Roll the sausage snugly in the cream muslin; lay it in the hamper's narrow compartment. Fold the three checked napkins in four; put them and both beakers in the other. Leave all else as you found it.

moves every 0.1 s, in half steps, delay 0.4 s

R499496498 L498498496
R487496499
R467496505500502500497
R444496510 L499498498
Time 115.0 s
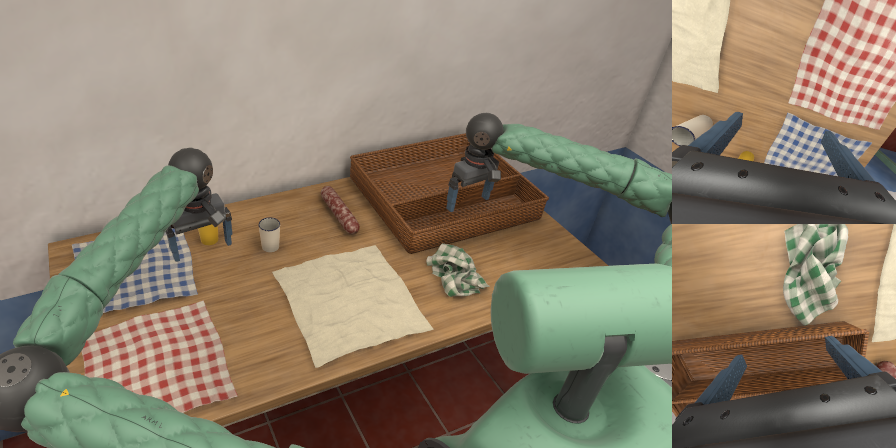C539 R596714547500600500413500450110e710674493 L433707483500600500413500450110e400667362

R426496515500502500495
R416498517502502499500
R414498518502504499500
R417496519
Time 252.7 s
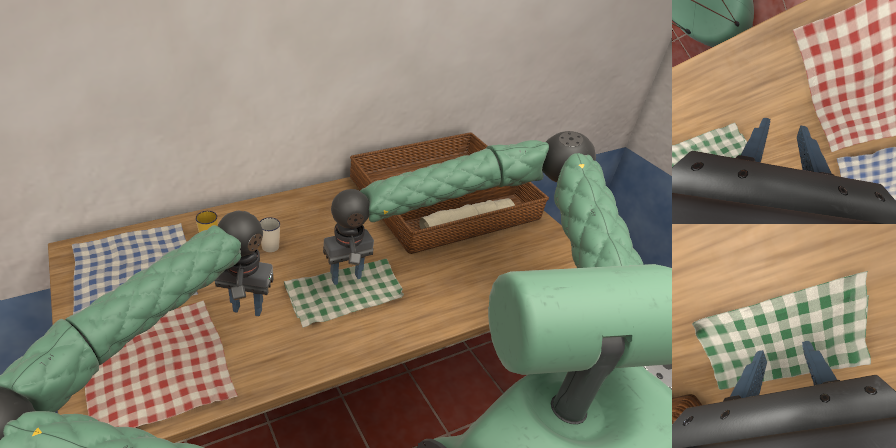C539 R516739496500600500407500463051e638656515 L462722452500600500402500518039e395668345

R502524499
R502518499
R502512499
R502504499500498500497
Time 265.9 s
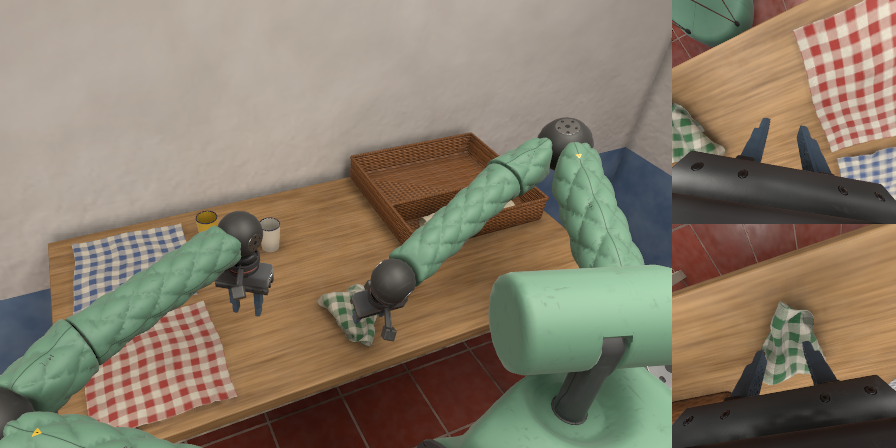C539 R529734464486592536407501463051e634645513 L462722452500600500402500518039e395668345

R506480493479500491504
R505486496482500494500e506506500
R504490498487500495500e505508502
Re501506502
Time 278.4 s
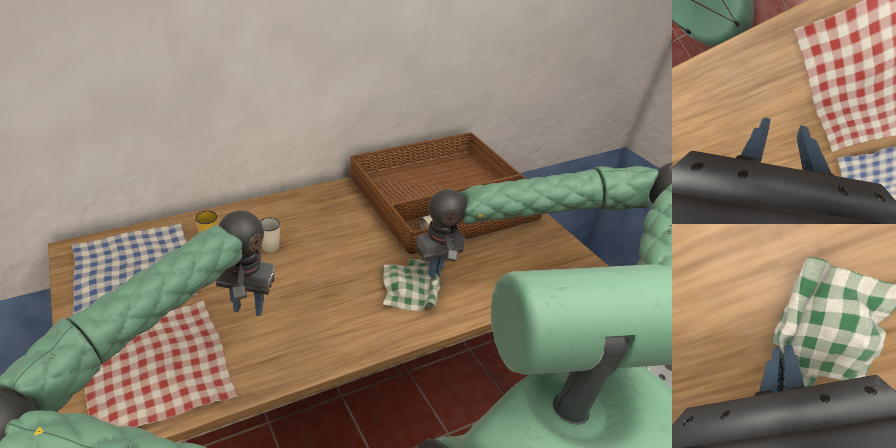C539 R573745509500600500406500466004e697664500 L462722452500600500402500518039e395668345

R498496496
hold
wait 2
R501496497500500500527
hold
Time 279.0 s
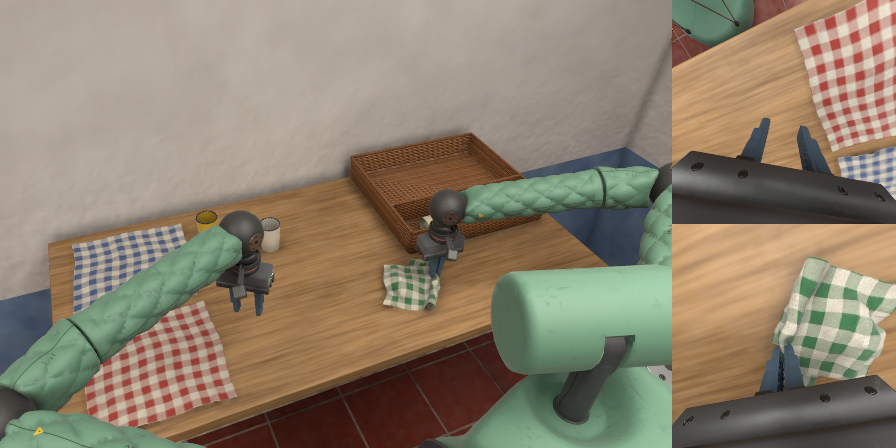C539 R573744509500600500406500466004e697664500 L462722452500600500402500518039e395668345

hold
hold
hold
hold
hold
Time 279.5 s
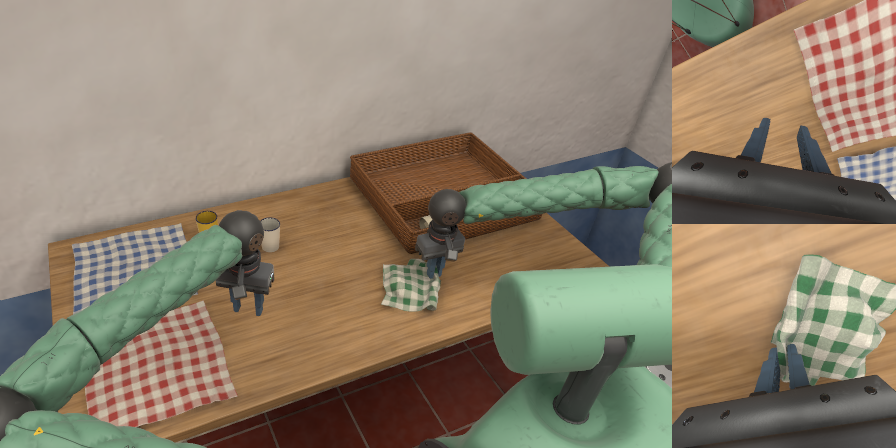C539 R573744509500600500406500466031e697664500 L462722452500600500402500518039e395668345

hold
R499484498 L510498504500506500500
R502468499500500500505 L522498511500514500503
R505456502 L535498518500522500500e511494547
R508450503500500500509 L544496523500526500500
R510452503 L551496529500528500500
R512460504e505486496 L555498529500530500500
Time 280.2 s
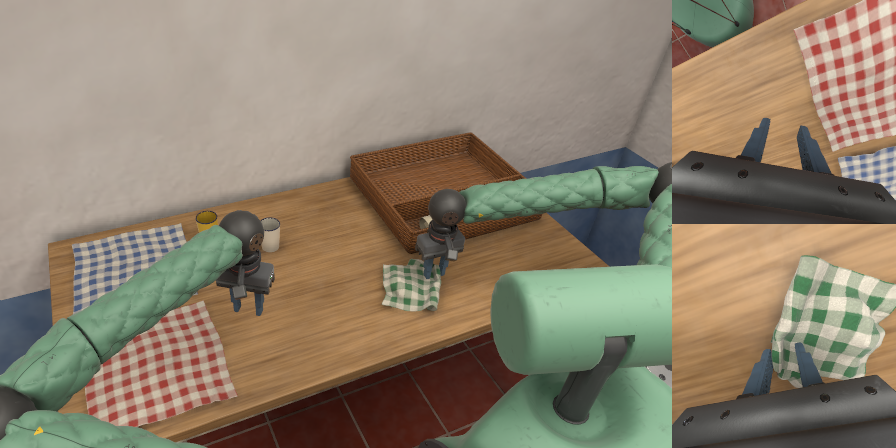C539 R573742509500600500406500466031e697663500 L464722453500600500402500521039e396668348

R518470506500496500500e508490494 L559500532500532500500
R523476510500492500503e514496492 L559498534502534499500
R532482510500492500500 L563500539502536499500
R539482510500492500500 L564500541500536500503
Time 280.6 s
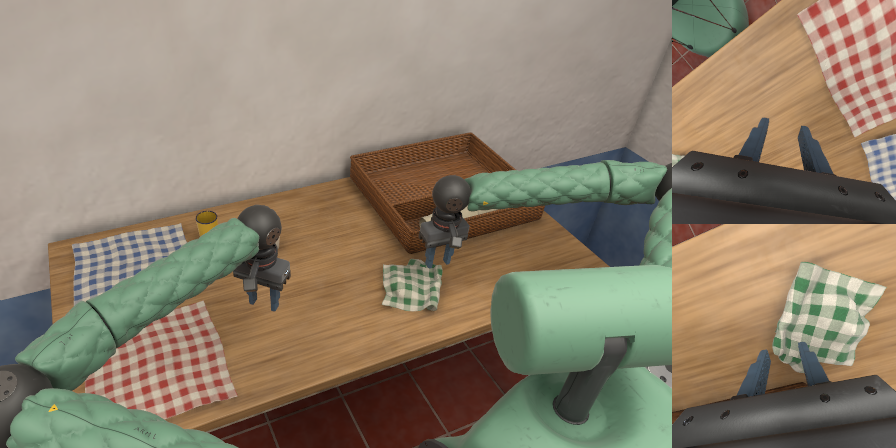C539 R575733510500600500406500466040e700660498 L473722459500600500408500539042e399667359

R543482510502492499500 L567502542500534500500
R548484511502492499504 L568504544502534499500e537506580
R550486512500492500500 L568504545502536499500e542502582
R548486511500492500500 L568502544500536500500
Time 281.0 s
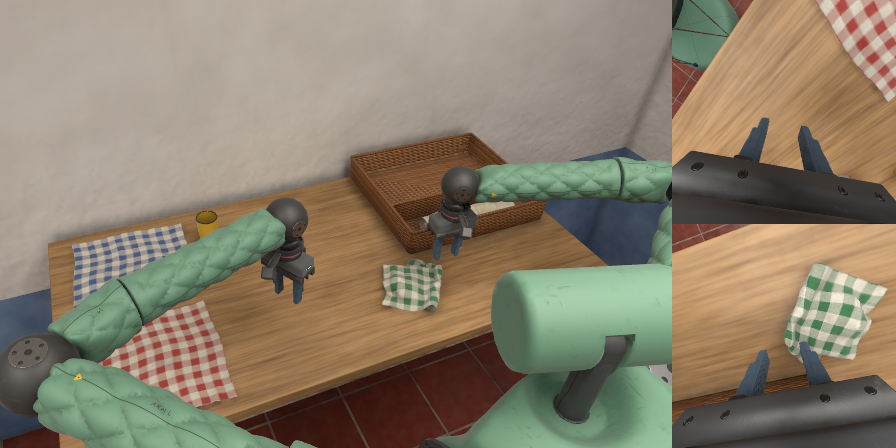C539 R581729512500600500408500461043e707660494 L487722467500600500421500562042e404667374

R545488510500492500500 L567506542500536500500
R540488507500492500500 L567508542502536499500
R532490504500492500500 L564506541502534499500
R525490503502492499503 L563506537500532500500e550504568
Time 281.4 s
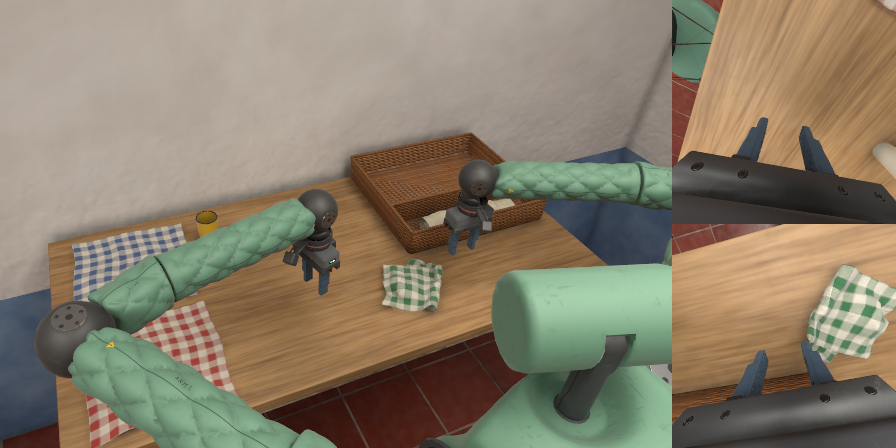C539 R591726515500600500410500456047e716663488 L501723477500600500440500580045e413667390

R520490501501492497500 L559508534500528500500
R517488499499490498500 L560510531502526499500
R515490500500490500500 L560514530502524499500
R514490498500490500500 L559516528502524499500
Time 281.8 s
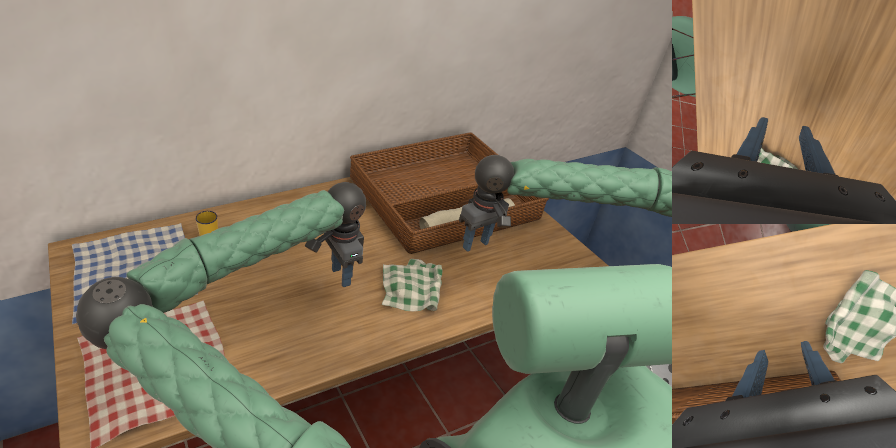C539 R599725517499600500413499450047e722665483 L516725486500600499463501593045e422668404

R512490497500488500500 L559518528500524500500
R510492498500490500500 L556520525500524500500e551514550
R507492497500490500500 L552520522502522499500
R505492496500492500500 L546518518502520499500
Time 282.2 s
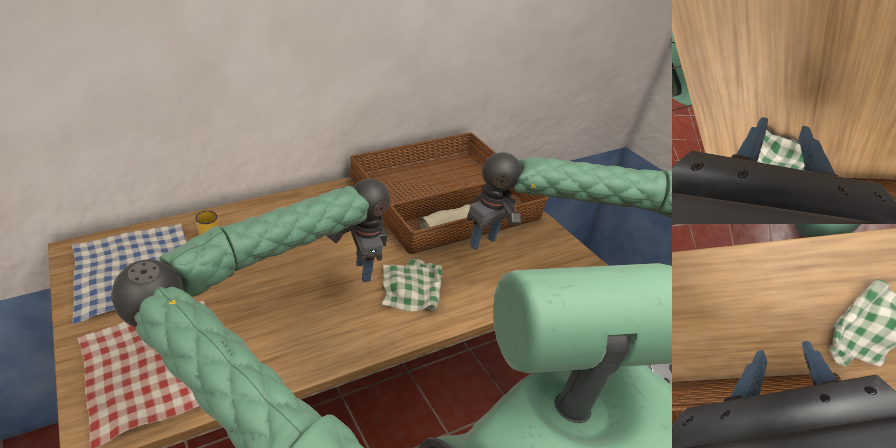C539 R603723518500600500417500444050e724666481 L529729493500600500482500598045e432671416

R500494496502494499500 L533514512500514500500
R500496496502496499500 L525508507500510500500
L512504504
L504500500502502499500
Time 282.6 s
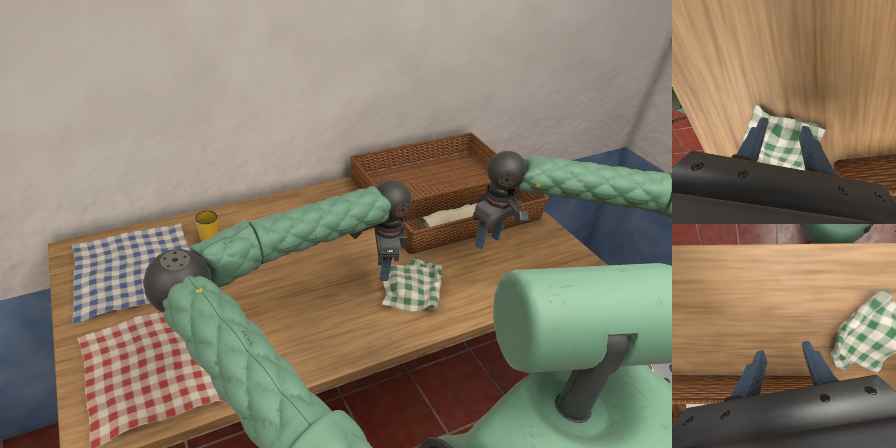C539 R606722518500600500422500438050e726666479 L541733499500600500499500600045e441673424

R499496498
hold
hold
hold
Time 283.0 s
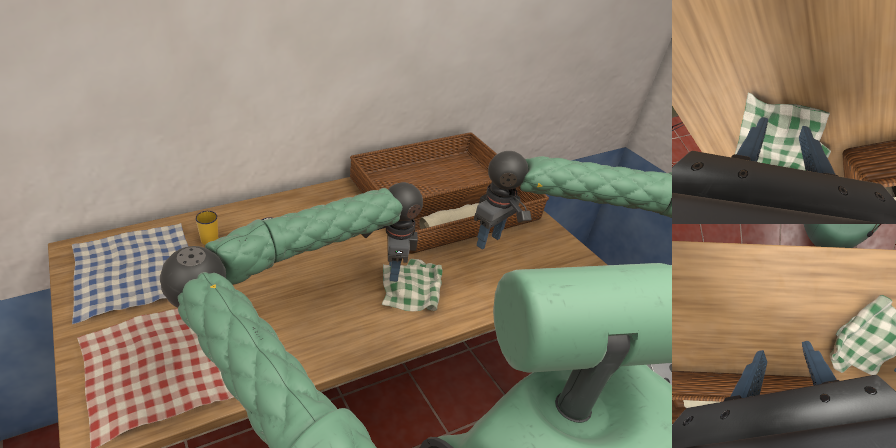C539 R606722518500600500423500436050e726666479 L546736501500600499505501600045e444674426

L498496496
L496496495
hold
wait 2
L497498514
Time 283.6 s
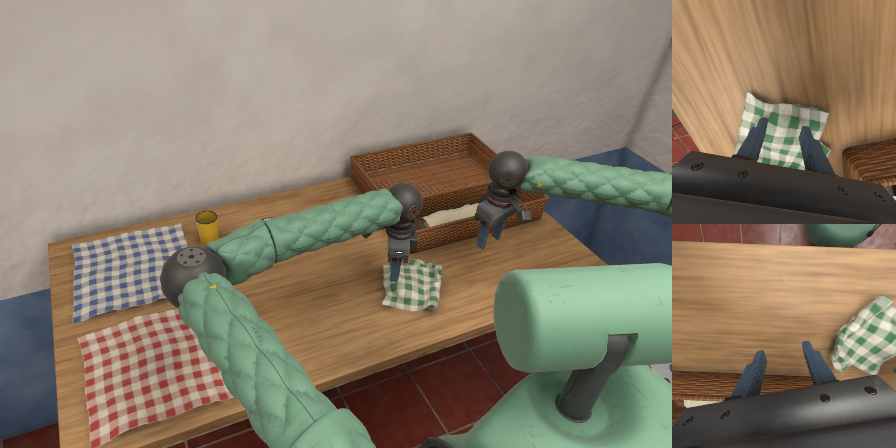C539 R606722518500600500423500436050e726666479 L546736501500600500506500600045e443674426

L495500530500500500497
L494504544
L493508551
L495512545500500500497e528508521
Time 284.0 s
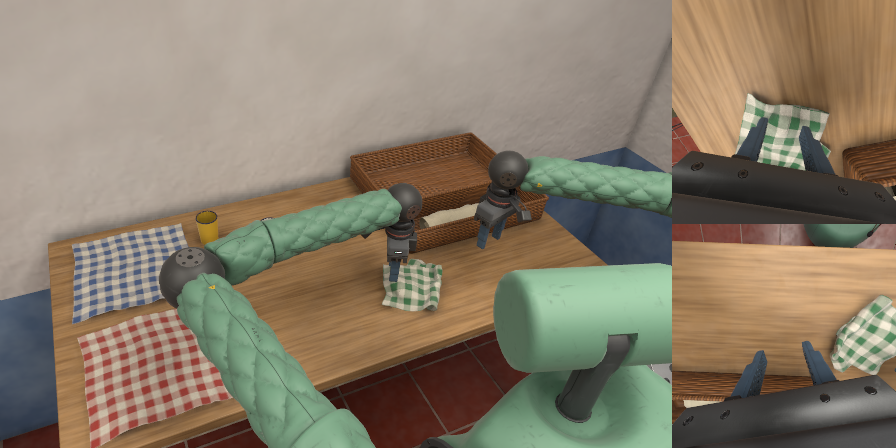C539 R606722518500600500423500436050e726666479 L545736501500600500506500600045e444674427

R498496496e492492506 L497516534502500499496e524510522
R498496496 L496518521503500501500
L497522508
L498534501
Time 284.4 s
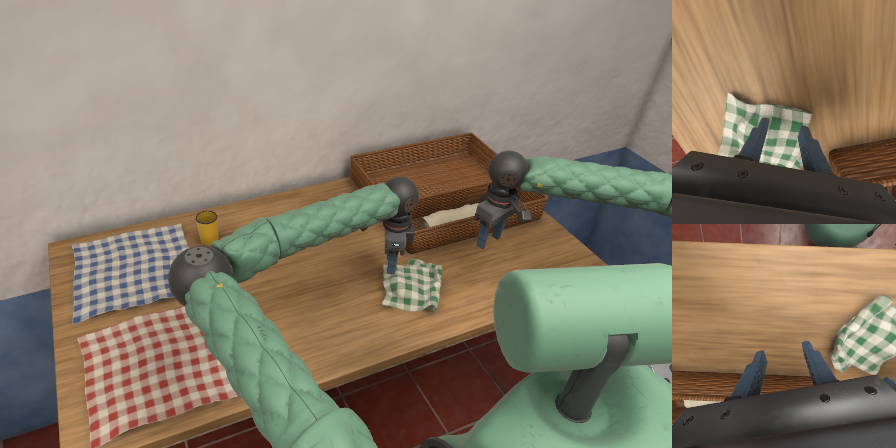C539 R606722518500600500423500436050e726667479 L544738511500600499506501600038e448676430

L500536500
L501532497
L501522497
L500510496
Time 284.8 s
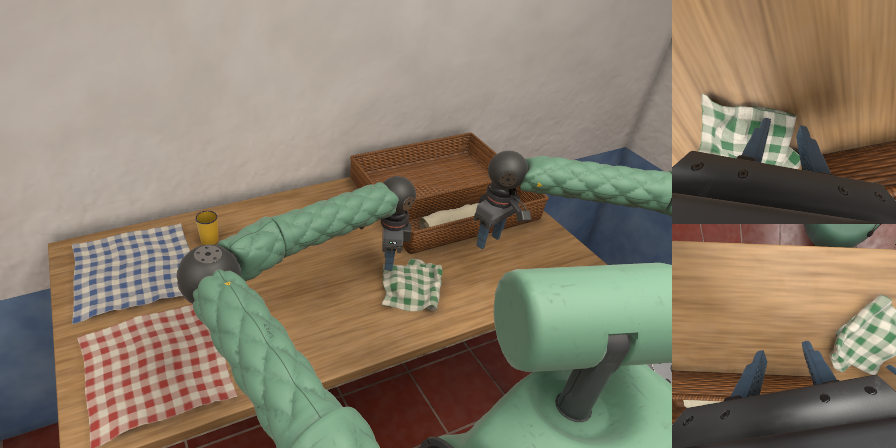C539 R606722518500600500423500436050e726665479 L544743515500600500506500600038e450678431

hold
L499500498
hold
hold
